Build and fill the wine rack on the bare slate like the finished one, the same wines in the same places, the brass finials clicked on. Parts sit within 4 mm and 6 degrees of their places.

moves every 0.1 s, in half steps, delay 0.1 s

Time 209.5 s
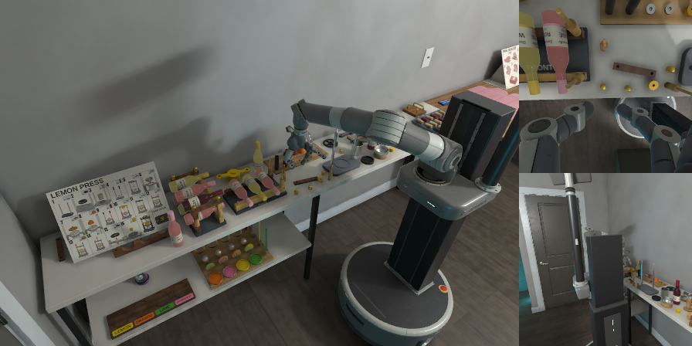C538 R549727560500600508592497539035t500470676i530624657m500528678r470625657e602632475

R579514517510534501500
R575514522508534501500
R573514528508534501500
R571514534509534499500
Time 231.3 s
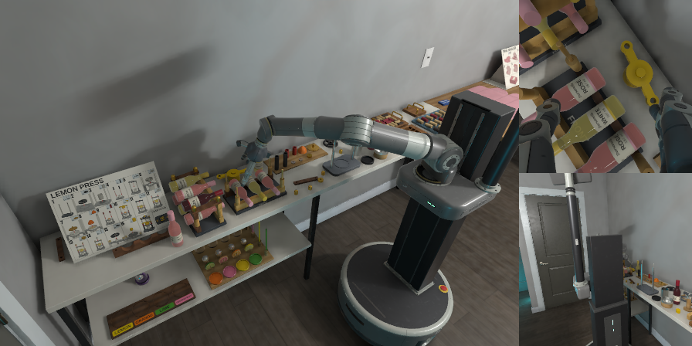C538 R484741565461592508512496599147t500414678i530592679m500584680r470593677e586649501

hold
R500472500t500505499i500493498m500493500r500491500
R502444501t500511500i500488498m500488500r500487501
R513420506t500511500m500489500r500488500e515466492
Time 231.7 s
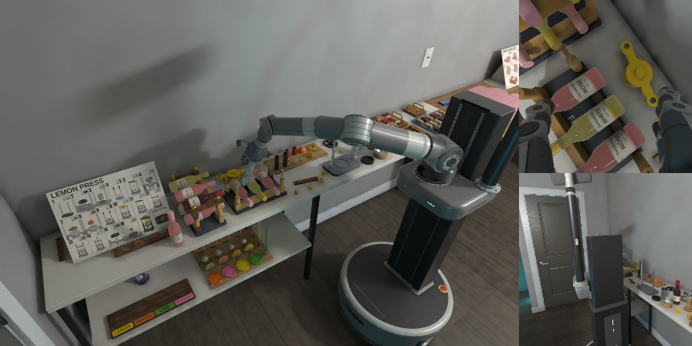C538 R484739565461592508512496599152t500410676i530589681m500588678r470588678e586647501

R527414515501504498500t500509499i500495497m500490499r500489499
R553438532501508496500t500507500i500491499m500489500r500490500
R579472549502510494500t500506500i500489500m500489500r500489500
R591492555500512494500t500507500i500488500m500488500r500488500
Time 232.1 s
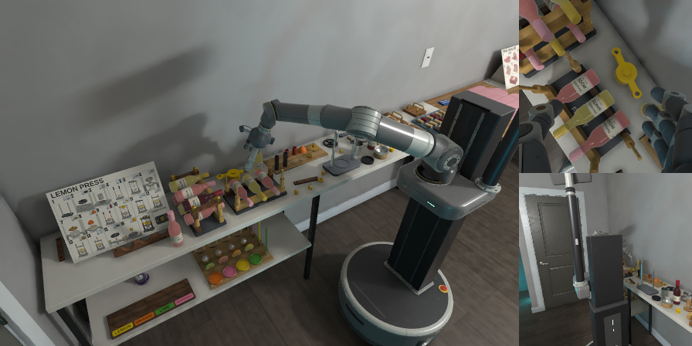C538 R493722570462592511516495599123t500424676i530572678m500570678r470570678e592636499

R593498556500514494500t500507500i500488500m500489500r500489500
R593498556501514492500t500508499i500489500m500489500r500488500
R593498556501512492500t500508499i500488500m500488500r500488500e515476505
R593500558500512494500t500509500i500488500m500488500r500488500e514478509
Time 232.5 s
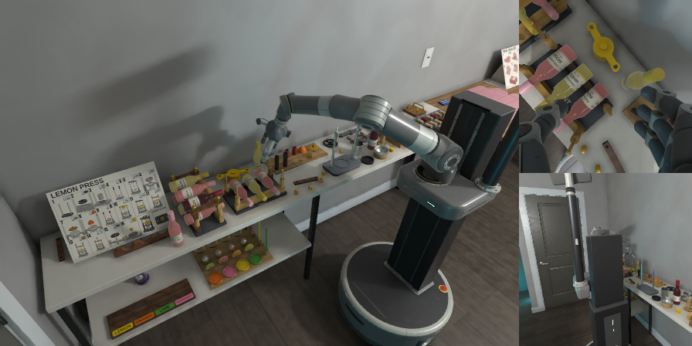C538 R511721581467593514524494597104t500431676i530559678m500558678r470558678e596629499

R593500558500514494500t500510500i500488500m500488500r500488500e513478513
R593498556498514493500t500511500i500488500m500488500r500488500e512478516
R593498556498512493500t500511500i500488500m500488500r500488500
R593500556501512492500t500510500i500488500m500488500r500488500
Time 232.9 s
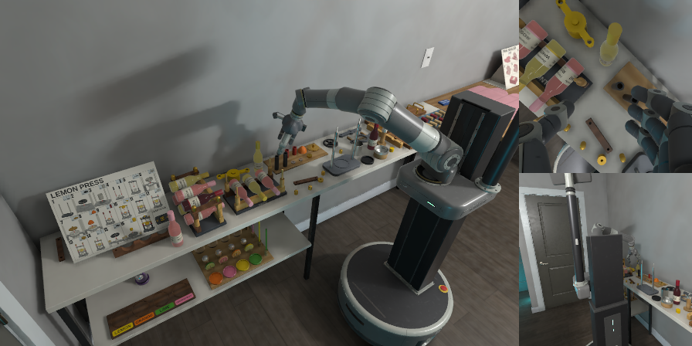C538 R534721595473595516534494594075t500443676i530543678m500541678r470541678e600622503

R593500558501514492500t500511500i500488500m500488500r500488500
R591498555498512493500t500512500i500488500m500488500r500489500
R591498555498512493500t500512500i500495500m500494500r500494500
R593498558500514494500t500512500i500494500m500495500r500496500e505494529
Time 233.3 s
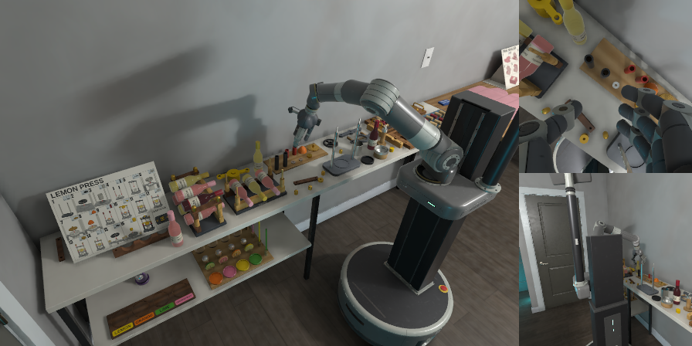C538 R553721605478596518541493591051t500454676i530530678m500529678r470528678e602619508

R591498555500514494500t500513500e503496530
R591498555498512493500t500513500e505494537
R593498558498512493500t500508498i500495499m500496499r500495499e505496542
R593498558498512493500t500503500i500499500m500500499r500499500e505498544
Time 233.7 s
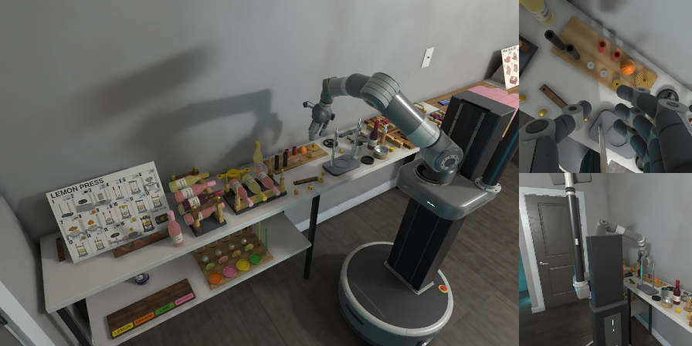C538 R573720618484597519550492586032t500468676i530525678m500524678r470524678e604617515

R591498555497512495500t500503500m500501500e504498546
R591498555499514496500r500502500
R593500556500514494500i500501500
R593498556498512493500
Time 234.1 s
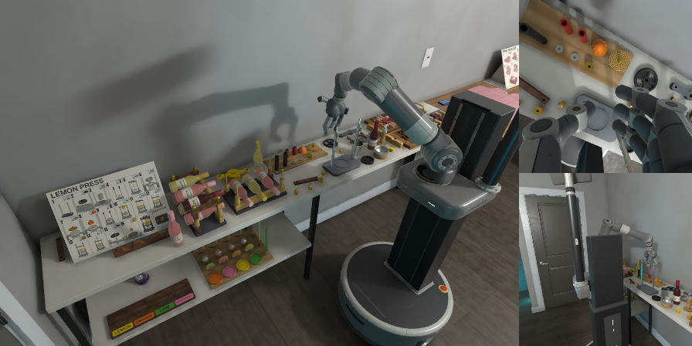C538 R594720630489598518558491581027t500473676i530523678m500524678r470523678e605617526

R591498557497512495500
R593498558497512495500
R591498555498512493500
R593498556498514493500
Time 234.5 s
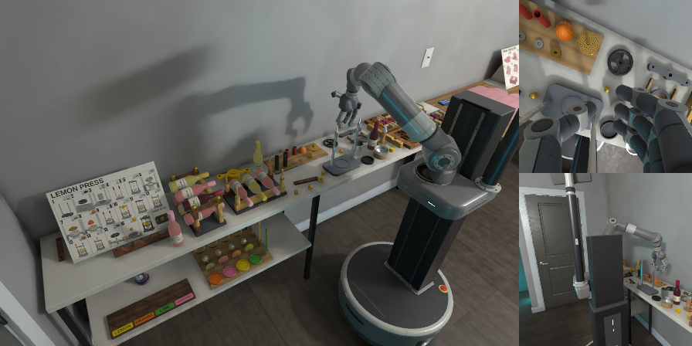C538 R618719644496599517566490575027t500474676i530524678m500524678r470524678e609618542

R593498558499512496500e515520564
R593498558499512496500
R591498555497514495500
R591498555497512495500
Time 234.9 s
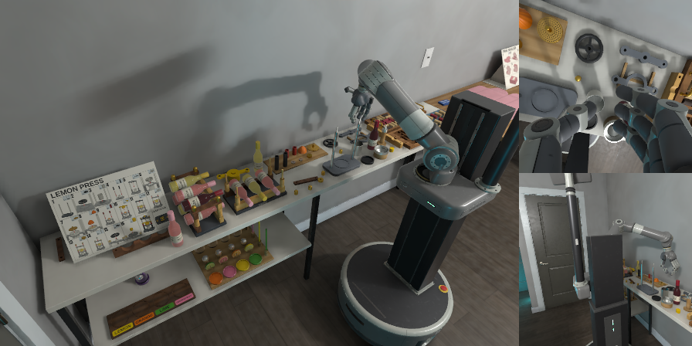C538 R636719655501599515571489569027t500474676i530524678m500524678r470524678e612622553

R593500558497512495500
R593498558497512495500
R593498556497512495500
R593498556499512496500e541534568
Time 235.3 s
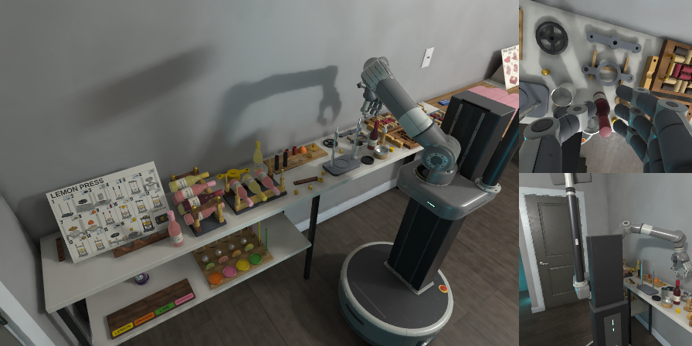C538 R657719668506599512577488562027t500474676i530524678m500524678r470524678e620627569

R591498555499512496500
R591500557497512497500
R590506554497512497500
R574536545499510496500
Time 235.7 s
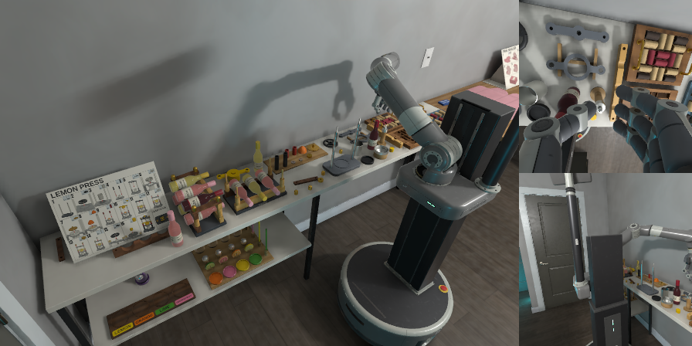C538 R677719680510599508582487555027t500474676i530524678m500524678r470524678e631635585

R549570531501506498500
R522596516
R507604504e489552520
R499600497503500499500
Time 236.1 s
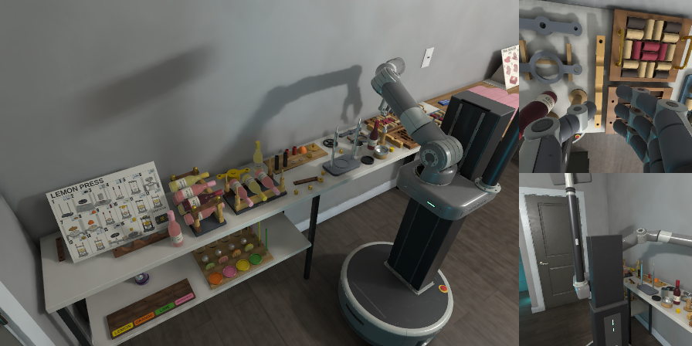C538 R689735687511599506585487551027t500474676i530524678m500524678r470524678e639649597

R496586499
R496562499
R499542497
R499520497
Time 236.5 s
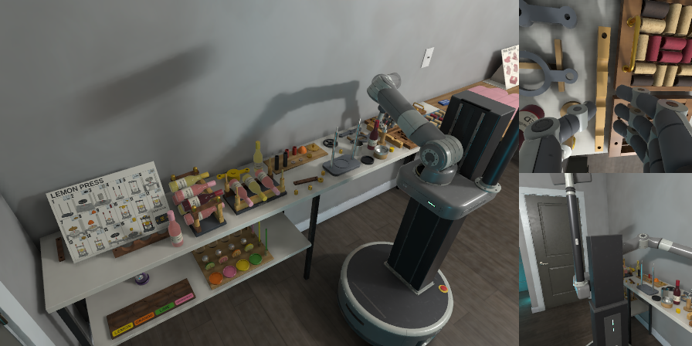C538 R689751687512599507585486551027t500474676i530524678m500524678r470524678e637655598

hold
hold
hold
hold
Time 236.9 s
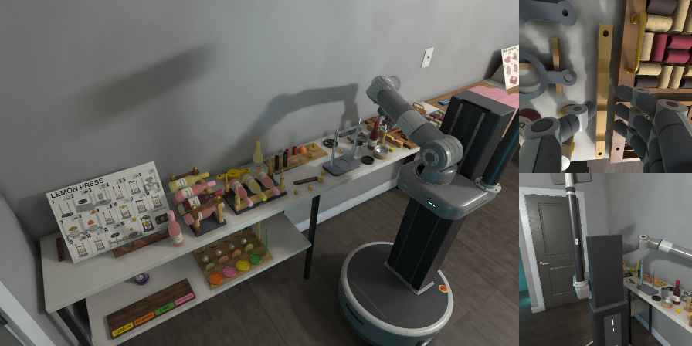C538 R689754687512599507585486551027t500474676i530524678m500524678r470524678e637656598

R498514499
R496530499
R497538501
R499536502
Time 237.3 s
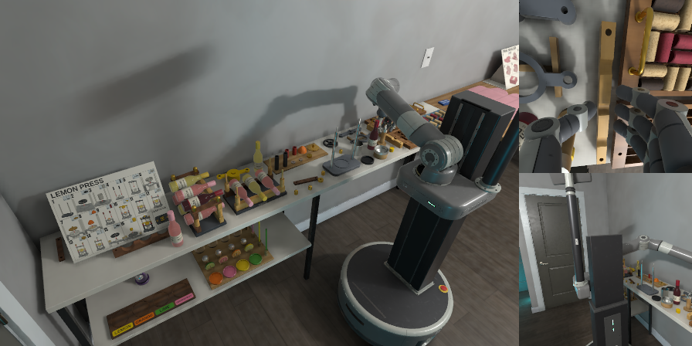C538 R689758687512599507585486551027t500474676i530524678m500524678r470524678e637658599

R501530498
R501520498500502500500
hold
R500502500
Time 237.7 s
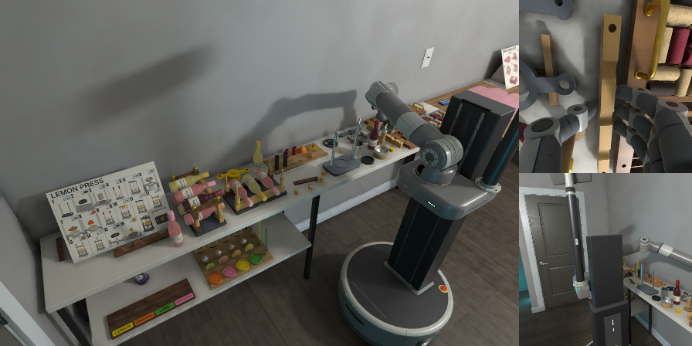C538 R689764687512599507585486550027t500474676i530524678m500524678r470524678e637661600

Rt500504500i500496500m500496500r500496500
Rt500505500i500495500m500495500
Rt500505500i500495500m500495500r500496500
Rt500505500i500495500m500495500r500495500
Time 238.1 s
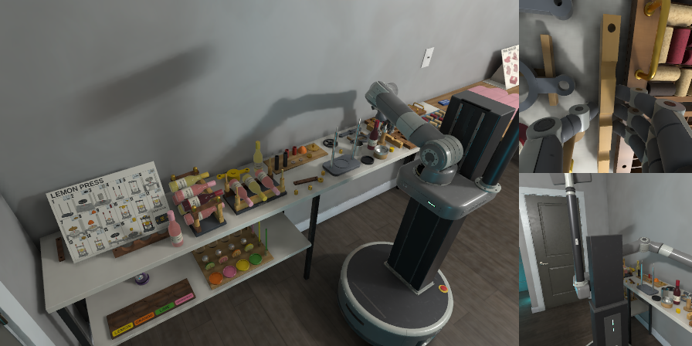C538 R689764687512599507585486550020t500477676i530520678m500521678r470521678e637661600

Rt500501500i500496500m500495500
Rt500504498i500498499m500498499r500499499
Rt500512495i500495497m500495497r500496498
Rt500519492i500492496m500491496r500492497
R500498500t500521491i500490496m500490496r500491496
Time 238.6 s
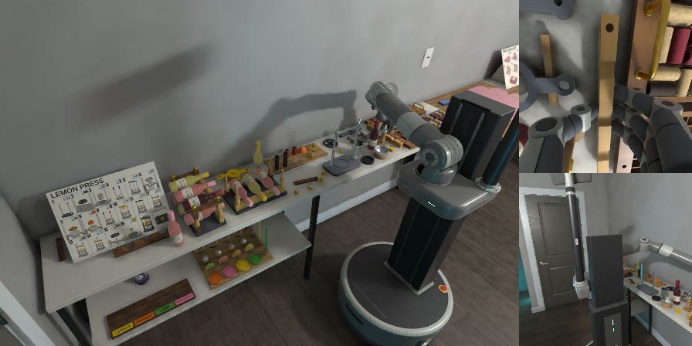C538 R689764687512599507585486550015t500480675i530518677m500518678r470519678e637662600

R500486500r500490497
R500474500
R500468500
R501472498
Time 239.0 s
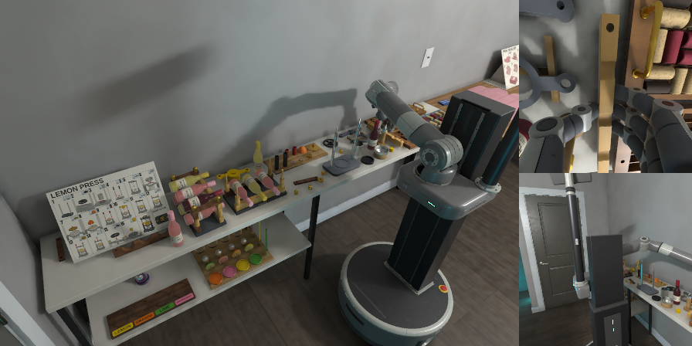C538 R689760687512599507585486550014t500480675i530518677m500518678r470519678e637659599

R501484498
hold
hold
R500474500
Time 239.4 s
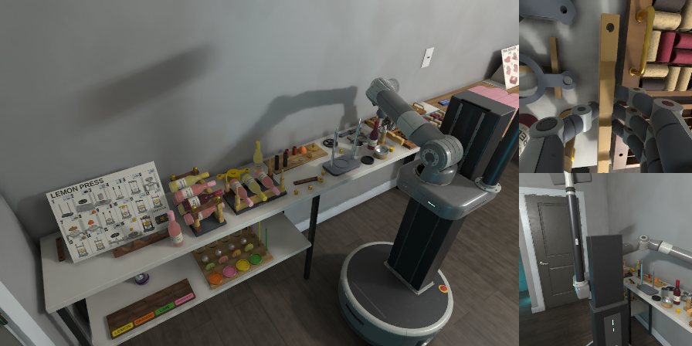C538 R689758687512599507585486550014t500480675i530518677m500518678r470519678e637658599

R500446500
R500424500
R498416499e501466490
R496410499
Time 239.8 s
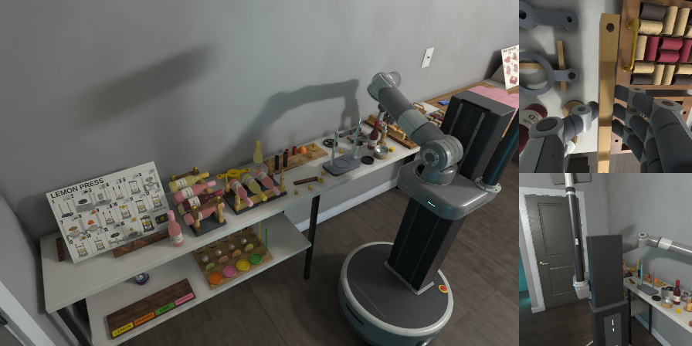C538 R689745687512599507585486550014t500480675i530518677m500518678r470519678e637652597

R490412492498498499500
R480412483498494499500
R464418474499490502500
R448428460500488500500
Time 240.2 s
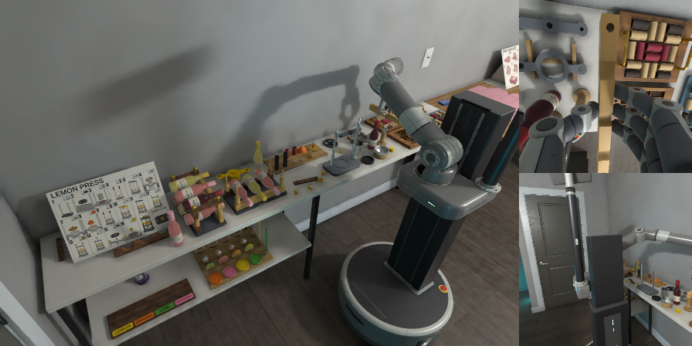C538 R685726685512599507584486553014t500480675i530518677m500518678r470519678e636642592

R434440449498486499500
R424450444498482499500e454454435
R422458443498482499500
R421460440498482499500
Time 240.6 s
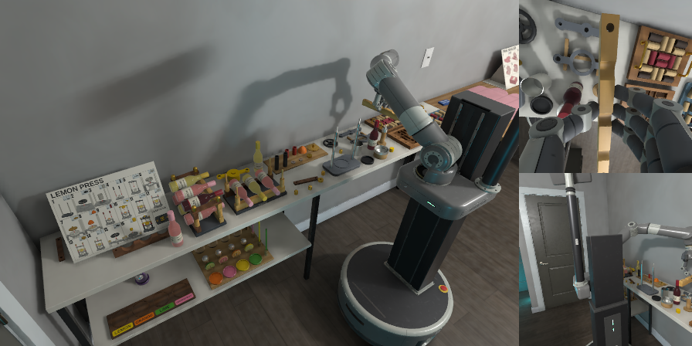C538 R670713674511599509577486562014t500480675i530518677m500518678r470519678e627630579

R419460440498482499500
R419460438498482499500
R421460440498482499500
R421460440497482501500e482466427
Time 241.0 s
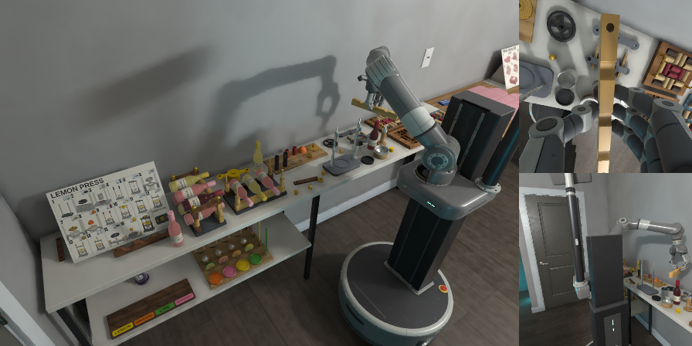C538 R651703659510599511566485574014t500480675i530518677m500518678r470519678e619617557

R421460440497482501500e484470427
R419460440498480499500
R419460440498480499500
R419458440498482499500
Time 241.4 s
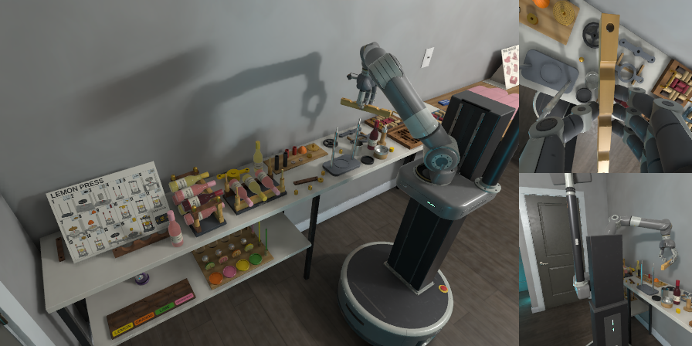C538 R633694646508599512555486583014t500480675i530518677m500518678r470519678e617610541

R421458440498482499500
R419460440498482499500
R418462442498482499500
R418462442498480499500e503488444
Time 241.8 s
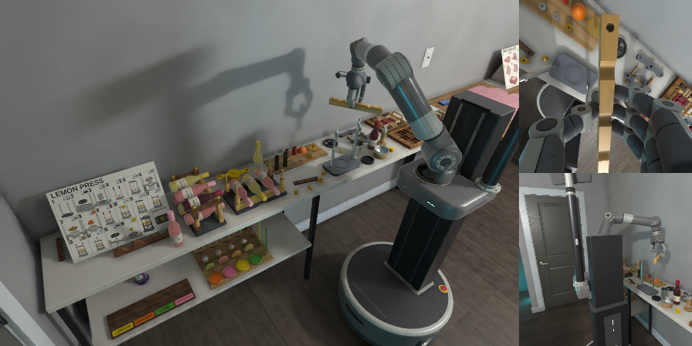C538 R617686634507599512544486589014t500480675i530518677m500518678r470519678e618606529

R419464440498480499500e505490447
R417472437497482501500e507492452
R417478437499482502500
R415486437500480500500
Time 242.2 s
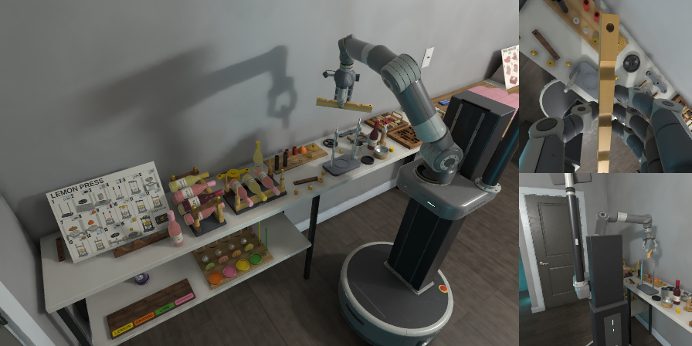C538 R599679621505599513531486594014t500480675i530518677m500518678r470519678e619604517

R415492437498480499500
R415498437498480499500
R415504437500480500500
R415512437500480500500i500491497r500489496e485512468
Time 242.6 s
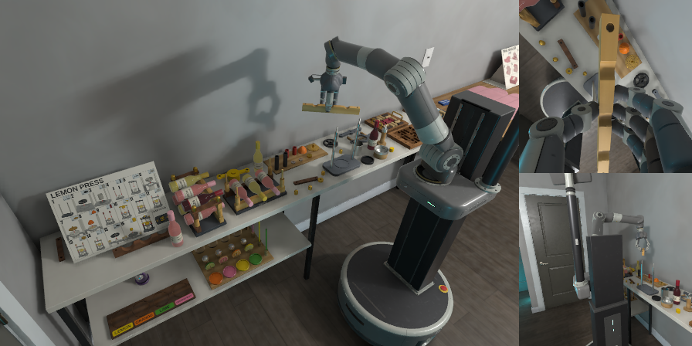C538 R580678607503599514516486598014t500480675i530518677m500518678r470519678e619604509

R415518437497480501500e481516473
R415522437497480501500
R417522437500482500500
R417520437500482500500
